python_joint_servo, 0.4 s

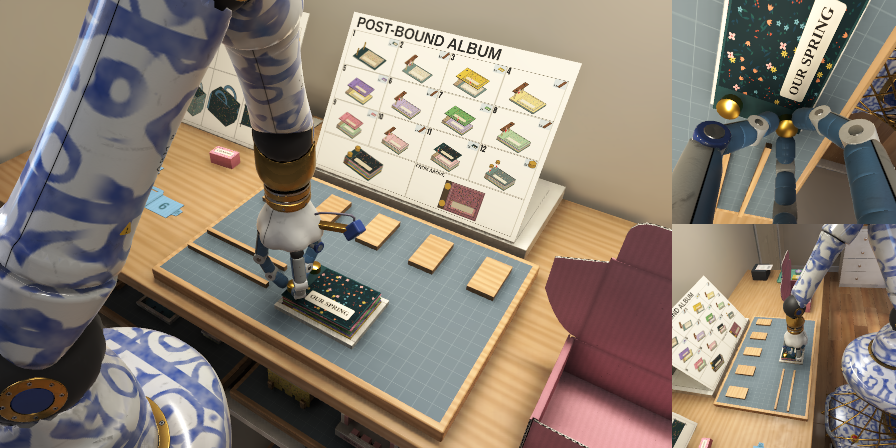R joints 32 28 39 128 -33 33 -138, 413 12 69, 0 0 -100, -98 18 0, 15, tips 0 -14 146, 16 8 147, -12 9 146. Torso joints 530. Base. Camera -47 -367 658, 65 43 -63, 55 -83 0
arm.servo_j([0.560, 0.492, 0.681, 2.240, -0.569, 0.578, -2.408])
arm.gripper.move(0.015)
arm.move_thumb(0.000, -0.014, 0.146)
arm.move_index(0.016, 0.008, 0.147)
arm.move_middle(-0.012, 0.009, 0.146)
torso.move(0.530)
base.move(0.000, 0.000, 0.000)

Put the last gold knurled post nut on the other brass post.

arm.servo_j([0.363, 0.436, 0.444, 2.239, -0.368, 0.527, -1.641])
arm.gripper.move(0.000)
arm.move_thumb(0.000, -0.007, 0.143)
arm.move_index(0.006, 0.004, 0.143)
arm.move_middle(-0.007, 0.004, 0.142)
